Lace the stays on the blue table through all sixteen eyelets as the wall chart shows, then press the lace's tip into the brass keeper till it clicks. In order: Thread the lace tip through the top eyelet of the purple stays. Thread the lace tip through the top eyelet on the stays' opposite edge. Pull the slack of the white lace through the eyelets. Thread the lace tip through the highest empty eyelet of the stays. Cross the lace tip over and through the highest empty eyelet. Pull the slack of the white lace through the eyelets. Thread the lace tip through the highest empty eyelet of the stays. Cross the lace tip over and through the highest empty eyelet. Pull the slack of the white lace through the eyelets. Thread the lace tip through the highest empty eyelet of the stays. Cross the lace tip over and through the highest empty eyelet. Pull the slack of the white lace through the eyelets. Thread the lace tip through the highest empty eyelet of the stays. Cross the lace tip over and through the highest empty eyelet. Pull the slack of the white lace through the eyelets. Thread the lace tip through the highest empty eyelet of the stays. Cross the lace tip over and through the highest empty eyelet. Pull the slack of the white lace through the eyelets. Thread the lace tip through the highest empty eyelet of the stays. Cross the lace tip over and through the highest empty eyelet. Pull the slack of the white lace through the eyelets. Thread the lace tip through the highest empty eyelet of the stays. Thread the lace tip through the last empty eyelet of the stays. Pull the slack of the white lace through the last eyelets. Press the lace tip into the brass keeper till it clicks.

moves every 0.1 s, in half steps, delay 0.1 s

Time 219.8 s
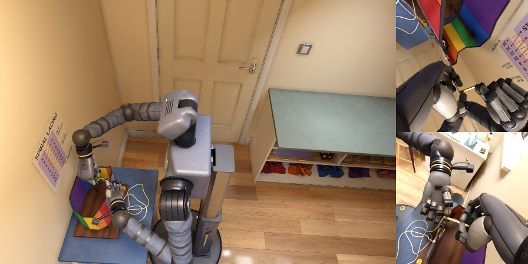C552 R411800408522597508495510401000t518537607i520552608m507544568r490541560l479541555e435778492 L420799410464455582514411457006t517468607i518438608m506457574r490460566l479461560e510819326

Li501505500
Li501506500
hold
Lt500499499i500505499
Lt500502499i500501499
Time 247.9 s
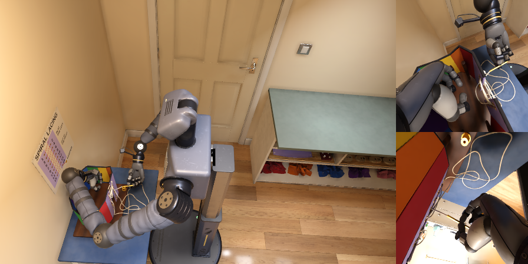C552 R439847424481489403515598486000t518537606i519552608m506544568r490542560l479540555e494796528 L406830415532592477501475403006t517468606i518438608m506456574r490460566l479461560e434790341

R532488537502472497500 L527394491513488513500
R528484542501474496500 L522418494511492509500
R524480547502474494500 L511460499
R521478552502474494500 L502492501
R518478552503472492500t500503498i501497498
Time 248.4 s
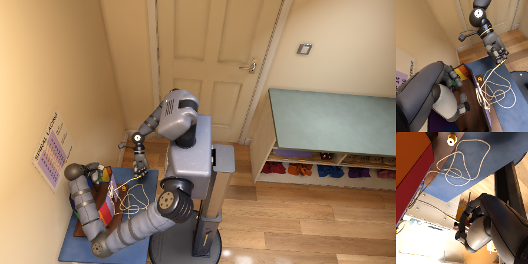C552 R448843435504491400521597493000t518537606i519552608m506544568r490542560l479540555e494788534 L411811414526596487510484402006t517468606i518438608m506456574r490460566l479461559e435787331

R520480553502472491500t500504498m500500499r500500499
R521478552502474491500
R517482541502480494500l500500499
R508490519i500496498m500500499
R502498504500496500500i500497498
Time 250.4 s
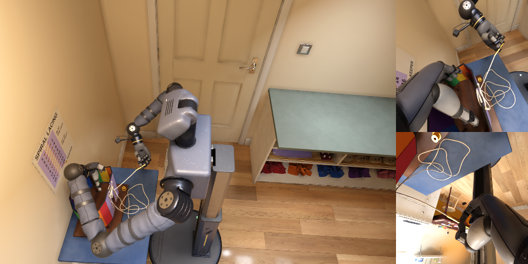C552 R453838447525493404528596500000t518537606i519552608m507544567r490541560l478540555e492781538 L411811414527595487510484402096t515512623i521395624m504395626r488397622l472400605e434787332

R506498505502500501500 L503498500t500496501i500504501m500504499r500504500l500505502
R535484533506496505500 L509496502504494501500t500488502i500512501m500512500r500512500l501509505
R567468564511492509500 L518494506509486502500t500484501i500514501m500512500r500512500l500507503
R586458582515488509500 L523494510510482503500t500487500i500511500m500512500r500511500l500506503
R589456581515488509500 L524494508510482503500t500491500i500510500m500512500r500512500l500512502
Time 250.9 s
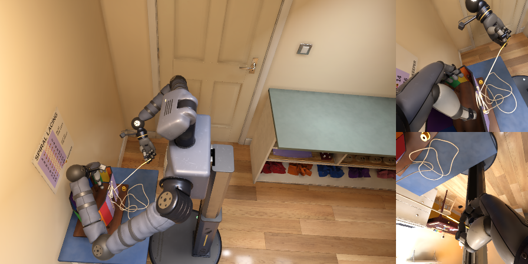C552 R462834456529499404524597507000t518537606i519552608m507544567r490541560l478540555e497772543 L413811415527596492517488402076t515498625i521408626m504406625r488406622l472405607e436788330

R587458580514488511500 L522494507509482502500t500488500i500510500m500512500r500512500l500518502
R586458579513488510500 L519494508509482502500t500487500i500510500m500512500r500512500
R584458581513488510500 L519496508510484503500i500511500m500512500r500512500l500512500
R584458581513488510500 L521496506510484503500t500491500i500512500m500512500r500512500l500505500
R586456579512488507500e526370472 L522494507510482503500t500491500i500506500m500505500r500505500l501505500
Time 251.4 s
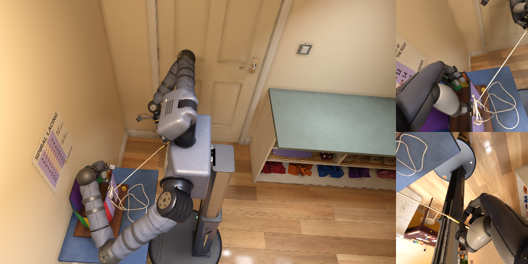C552 R486823478538515409513597522000t518537606i519552608m507544567r490541560l478540555e506734548 L418809418525597505532497405042t515482625i521425626m504425625r488426622l472427609e441793326

R587454577509492505500e528384464 L524494508510482503500t500497500i500506500m500505500r500504500
R586452579503496500500e532402462 L523494510509482502500t500496500l500502500
R584452578498498496500t500503498 L521496509509484502500t500497499i500504499
R581450578495500494500t500504498r500500499l501500499 L521496509510484503500t500498500i500501500r500501500
R584448578495502491500i501496498m500500499 L521496509512482501500t500499500
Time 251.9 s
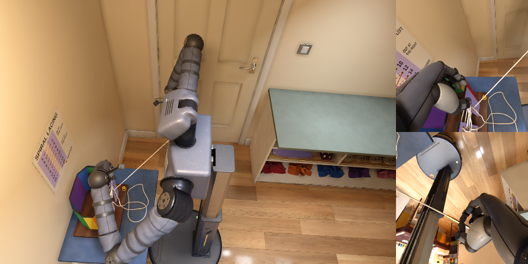C552 R509811498542520411511596526000t518537606i519552608m507544567r490541560l478540555e513704539 L424808421521596518547506412026t515474624i521434625m504432625r488432622l472430609e447797323

R584446578493502489500m500500498r500501498l500501498 L521494509512482501500i500499500
R585448576493502489500 L524494508509482502500
R584448575493502489500 L524494508509482502500
R582448577493504489500m500500499r499500499 L523496510510484503500
R582446577493502492500 L521496509510484503500
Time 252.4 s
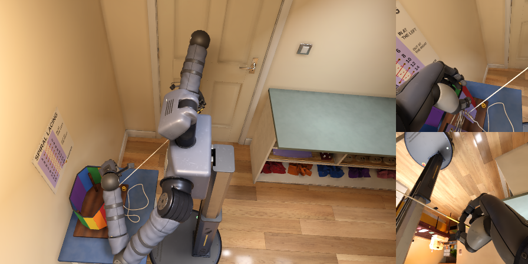C552 R531797518540511409520596520000t518538606i519552608m507544565r490542558l478541553e520694532 L430806423515594530561515422026t515474624i521433625m504432625r488432622l472430609e454802322

R582446577495502494500 L523496510509484502500
R582442574501498498500 L521500509509484502500
R580438573508494503500t500503498i500497498m500500501r500500501 L518508509506486502500
R579434571514492508500m500500502l501499501 L515522509504490501500
R576432572519490512500r500500502l501499502 L511532511
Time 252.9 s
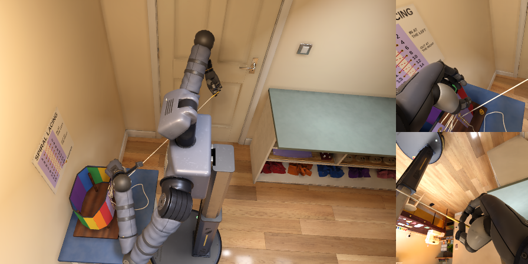C552 R553781539541512409521595522000t518538606i519552608m507544565r490542558l478541553e525691528 L434807426509592539571522433026t515474624i521433625m504432625r488432622l472430609e462808323

R577430570520488513500m500500502 L509540512502498501500
R577430570522488514500 L507544513
R576430569521488516500 L507550513
R577430570521488516500 L506548512
R577430570522488514500 L507548511
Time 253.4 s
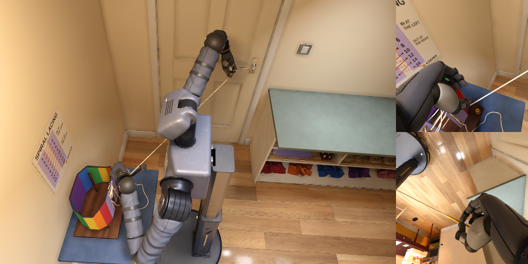C552 R573764558546534418505591541000t518538606i519552608m507544567r490542560l479540554e536688520 L437818430508592540571523434026t515474624i521433625m504432625r488432622l472430609e470813324

R577430570520490513500e534532506 L506546512
R568438563517490513500e527542518 L506544512
R561446558516490512500e522554527 L504538511
R548456545514492508500 L504530508
R527476524508496503500 L502516504
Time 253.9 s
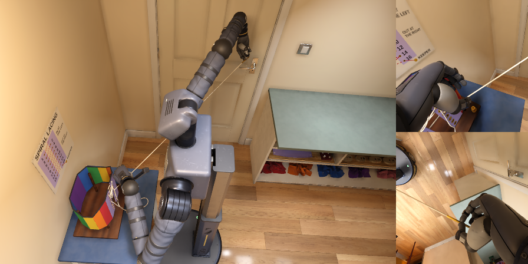C552 R592748575547554430490582556000t518538606i519552608m507544567r490542560l479540554e545698523 L438830433508592540571523434026t515474624i521433625m504432625r488432622l472430609e476815324

R508492506t500502499
L500500497
Rr500499500
hold
hold
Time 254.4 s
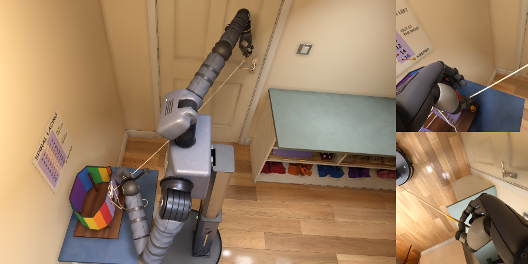C552 R594746576548555432489581557000t518538606i519552608m507544567r490541560l479540554e546702525 L438831433508591540571523434026t515474624i521433625m504432625r488432622l472430609e477816324

R502502501
hold
R500500500
hold
hold
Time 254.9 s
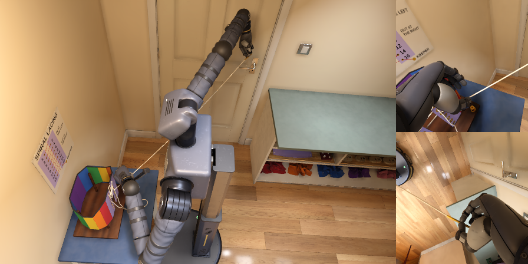C552 R594746577548555432489581557000t518538606i519552608m507544567r490541560l479540554e546702525 L438831433508592540571523434026t515474624i521433625m504432625r488432622l472430609e477816324

hold
hold
hold
hold
hold
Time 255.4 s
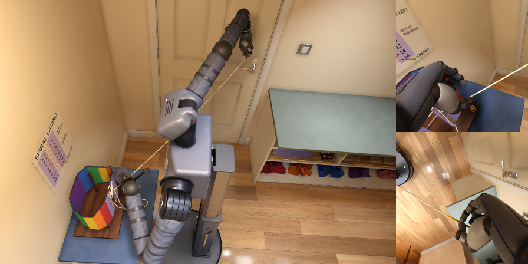C552 R594746577548555432489581557000t518538606i519552608m507544567r490541560l479540554e546702525 L438831433508592540571523434026t515474624i521433625m504432625r488432622l472430609e477816324

hold
hold
hold
hold
hold
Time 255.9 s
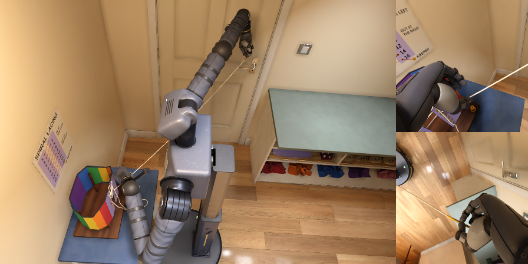C552 R594746577548555432489581557000t518538606i519552608m507544567r490541560l479540554e546702525 L438831433508592540571523434026t515474624i521433625m504432625r488432622l472430609e477816324

hold
L501516506500500503500
L501532511
L505538514500500503500
L503536515499498504500
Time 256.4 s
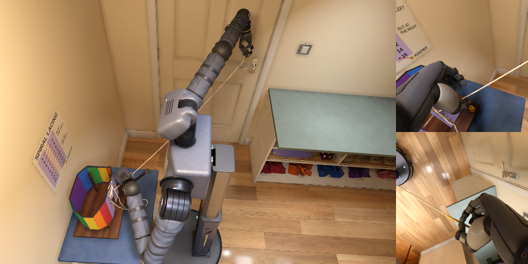C552 R594746577548555432489581557000t518538606i519552608m507544567r490541560l479540554e546702525 L438835434506592540571524434026t515474624i521433625m504432625r488432622l472430609e478816325

L503536515501498506500e513508510
L503534512501500506500e509506507
L501522506
hold
hold
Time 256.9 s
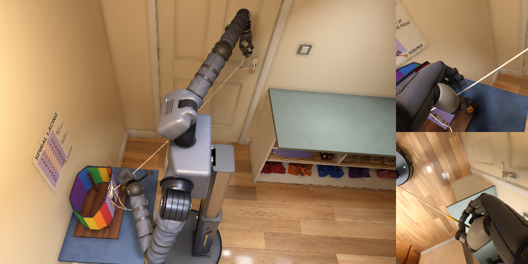C552 R594746577548555432489581557000t518538606i519552608m507544567r490541560l479540554e546702525 L439843437503592540571526434026t515474624i521433625m504432625r488432622l472430609e482818327

Lt500496500i500504500m500504500r500504500l500504500
Lt500495500i500505500m500505500r500505500l500505500
Lt500495500i500505500m500505500r500505500l500505500
Lt500495500i500505500m500505500r500505500l500506500
Lt500495500i500505500m500505500r500505500l500506500
Lt500495500i500505500m500505500r500505500l501506500
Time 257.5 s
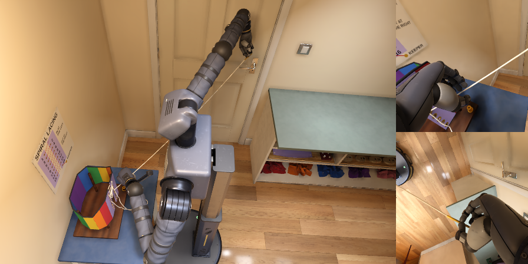C552 R594746577548555432489581557000t518538606i519552608m507544567r490541560l479540554e546702525 L439843437503592540571526434014t515468625i521439625m504438626r488438622l472437609e482818327

Lt499495500i500505500m500506500r500505500l501506500
Lt499495500i500506500m500506500r500505500l500506500
Lt500495500i500506500m500506500r500506500
Lt500495500i500506500m500506500r500506500l500506500
Lt500494500i500506499m500506500r500506500
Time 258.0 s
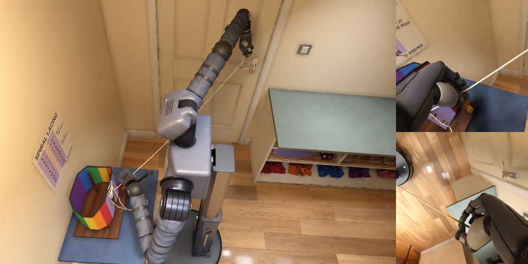C552 R594746577548555432489581557000t518538606i519552608m507544567r490541560l479540554e546702525 L439843437503592540571526434000t515460625i521447626m504448626r488446622l472446609e482818327

Lt500494499r500505499
Lm500502499
Lt501491497i499507498m500503498
Lt501487495i498509497m501504498
Lt501486494i498510496
Lm501504498
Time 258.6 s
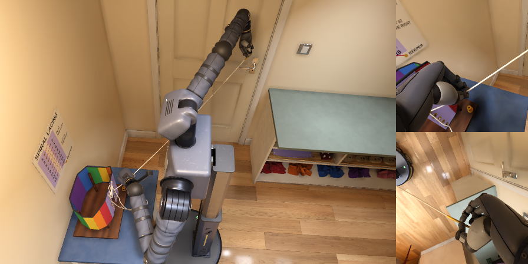C552 R594746577548555432489581557000t518538606i519552608m507544567r490541560l479540554e546702525 L439843437503592540571526434000t514459625i521450626m504453626r488453621l472451609e482818327

Lt502486495
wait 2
R465536483492494514500 L504460495507502491500
R429572468482488529500 L506420489516504479500
R412586457480484535500e517482475 L505402484520506475500
R412586457480484535500e517494485 L508402483521508476500
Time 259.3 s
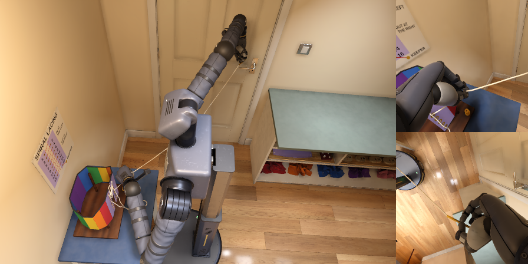C552 R584756572544556430474583550000t518538606i519552608m507544567r490541560l479540554e548700523 L440832436512588546572524435000t514458625i521450626m505453626r488453621l472451609e479817325

R412586460480486535500e519510492 L508404486521508476500
R413588463479486537500t500503499e520524500 L509404489520506475500
R415590462479486537500i501496498e521532506 L509404489518506476500
R415590462480486535500t500504498i501496497m500500499r500501499l500501499 L510402487520506478500
R414588461480486535500m500500498r500501498 L508400481520508478500
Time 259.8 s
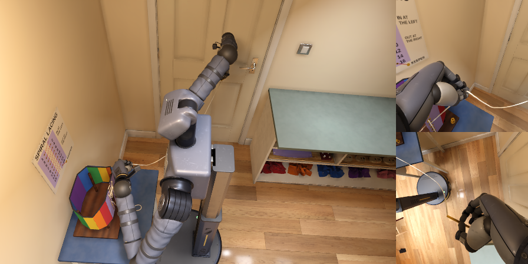C552 R560780561537555425442577528000t518538606i519552608m507544567r490541560l479540554e552703521 L443806433533573560573520435000t514458625i521450626m505453626r488453621l472451609e469810319

R413584458481484534500l500501498 L506396476520508478500
R410574453484484531500e507544518 L503390467518508481500
R408564449488486526500m500500499r500500499e502530514 L501386460516508482500
R403546442495486519500e501510506 L499382456518510483500
R399526434502484514500 L498380453518510483500
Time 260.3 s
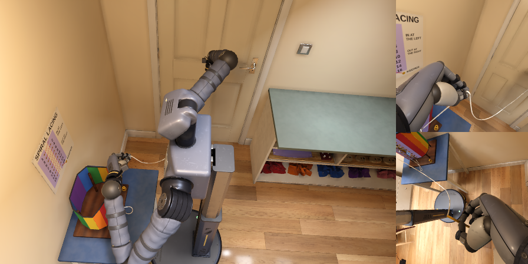C552 R536800549533553422421561508000t518538606i519552608m507544565r490542558l478541552e555714525 L444776425549556567572518433000t514458625i521450626m505453626r488453621l472451609e460802314

R395512426505484509500 L500380452518510483500
R395506423509486507500 L499378449517510485500
R394506425511486506500 L500378452518510486500
R394506425511486506500 L500380454518510483500
R394506425509486507500 L500380454518510483500
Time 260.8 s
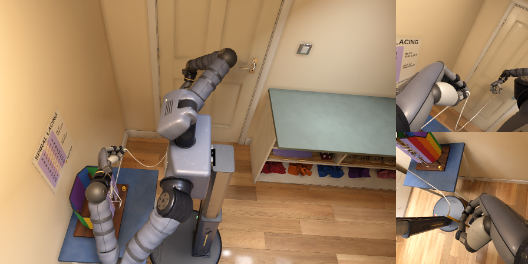C552 R508803530540560431416555499000t518538606i519552608m507544565r490542558l478541552e553711525 L444744412561537570568520430000t514458624i521450626m505452626r488453621l472451609e451791310

R394506425508486506500 L500378454517508485500
R392506424508486506500 L501378453518508486500
R393506422511486506500 L501378450519508485500
R395504423511486506500 L502382446519508485500
R395504423509484507500 L505386441519506485500
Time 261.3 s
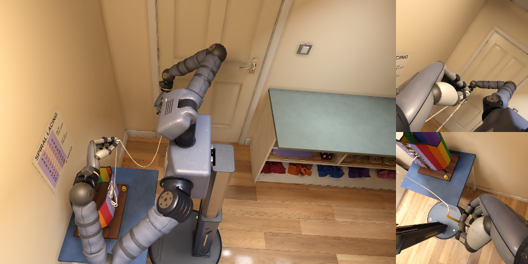C552 R479805511546568443415551492000t518538606i519552608m507544565r490542558l478541552e542711533 L444711400570517569566522428000t514458624i521450626m505452626r488453621l472451609e441780310

R392506424509484507500 L509392433521502483500
R393506422509486507500 L511396427522498484500
R396506422508486506500 L513398424524496486500
R405504426508486506500 L514404427524496486500
R440502453i501496498 L510436452516498489500
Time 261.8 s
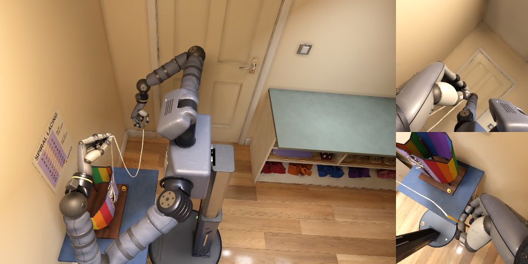C552 R451807491550574456414548483000t518538606i519552608m507544565r490542558l478541552e518725546 L446682382570494571570526433000t514458624i521450626m505452626r488453621l472451609e439770306

R479500484502498504500t500503499 L506476482
Rm500500501l501500501
Rt500502499i500497498r500500501l501499501
Rm500500502r500500502l500499502
hold
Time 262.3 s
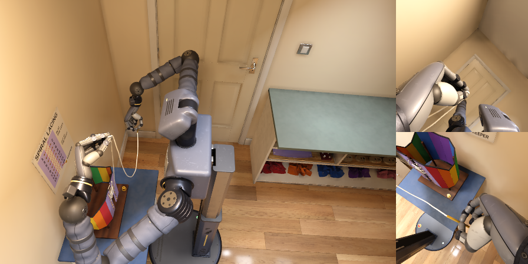C552 R446807487549576458413546482000t518538606i519552608m507544566r490542558l479541553e510734548 L448676377570489571571527435000t514457624i521450626m505452626r488453621l472451609e439767304

Rm500500502 L494504501
L494504501
hold
hold
hold
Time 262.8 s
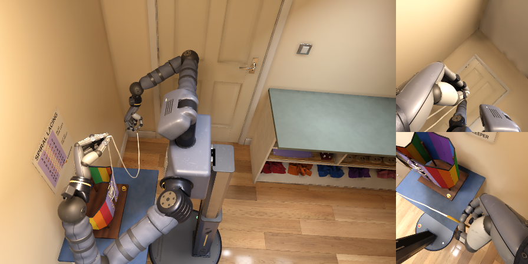C552 R446807487549576458413546482000t517538606i519552608m507544568r490542560l478540554e510734548 L447677378570489571571527435000t514457624i521450626m505453626r488453621l472451609e439767305

hold
hold
hold
hold
hold
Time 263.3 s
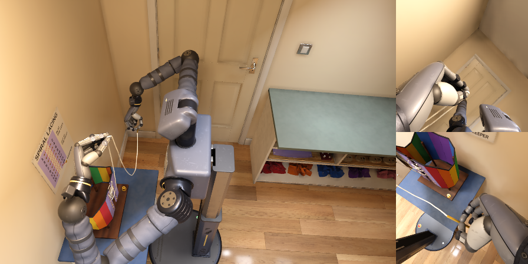C552 R446807487549576458413546482000t517538606i519552608m507544568r490542560l478540554e510734548 L447677378570489571571527435000t514457624i521450626m505453626r488453621l472451609e439767305

hold
hold
hold
hold
hold
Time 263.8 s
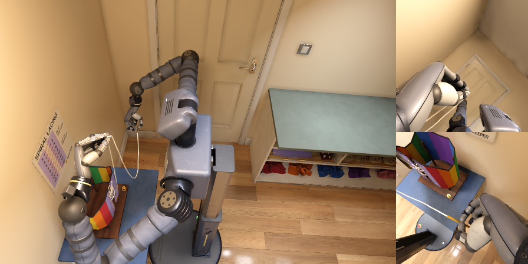C552 R446807487549576458413546482000t517538606i519552608m507544568r490542560l478540554e510734548 L447677378570489571571527435000t514457624i521450626m505453626r488453621l472451609e439767305

hold
hold
hold
hold
hold
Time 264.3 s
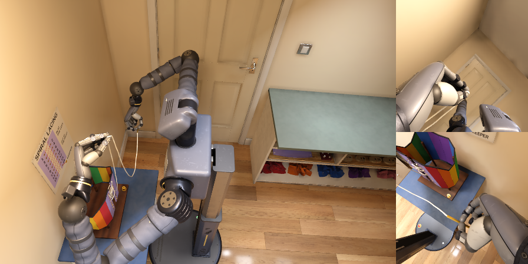C552 R446807487549576458413546482000t517538606i519552608m507544568r490542560l478540554e510734548 L447677378570489571571527435000t514457624i521450626m505453626r488453621l472451609e439767305

hold
hold
hold
hold
hold
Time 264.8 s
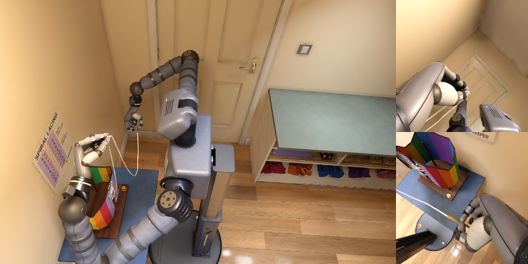C552 R446807487549576458413546482000t517538606i519552608m507544568r490542560l478540554e510734548 L447677378570489571571527435000t514457624i521450626m505453626r488453621l472451609e439767305

hold
hold
hold
hold
hold
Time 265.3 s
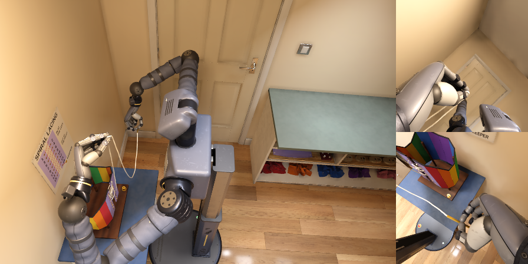C552 R446807487549576458413546482000t517538606i519552608m507544568r490542560l478540554e510734548 L447677378570489571571527435000t514457624i521450626m505453626r488453621l472451609e439767305

hold
hold
hold
hold
hold
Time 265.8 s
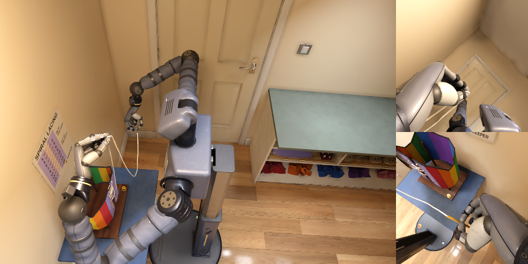C552 R446807487549576458413546482000t517538606i519552608m507544568r490542560l478540554e510734548 L447677378570489571571527435000t514457624i521450626m505453626r488453621l472451609e439767305

hold
hold
hold
hold
hold
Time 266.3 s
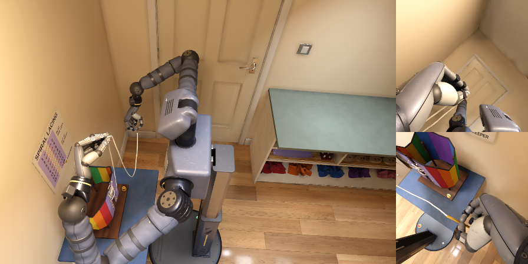C552 R446807487549576458413546482000t517538606i519552608m507544568r490542560l478540554e510734548 L447677378570489571571527435000t514457624i521450626m505453626r488453621l472451609e439767305

hold
hold
hold
hold
hold
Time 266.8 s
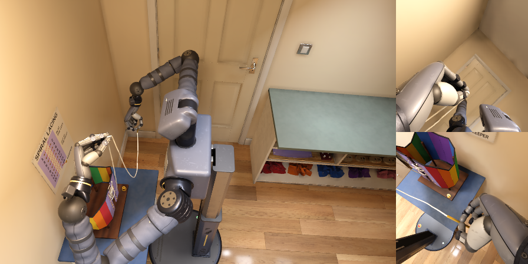C552 R446807487549576458413546482000t517538606i519552608m507544568r490542560l478540554e510734548 L447677378570489571571527435000t514457624i521450626m505453626r488453621l472451609e439767305

hold
hold
hold
hold
hold
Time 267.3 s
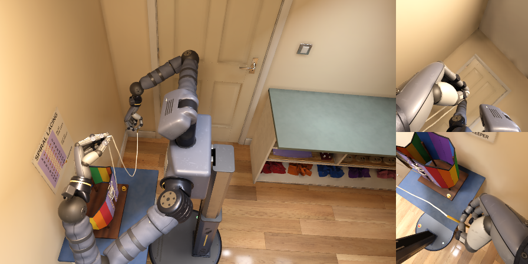C552 R446807487549576458413546482000t517538606i519552608m507544568r490542560l478540554e510734548 L447677378570489571571527435000t514457624i521450626m505453626r488453621l472451609e439767305

hold
hold
hold
hold
hold
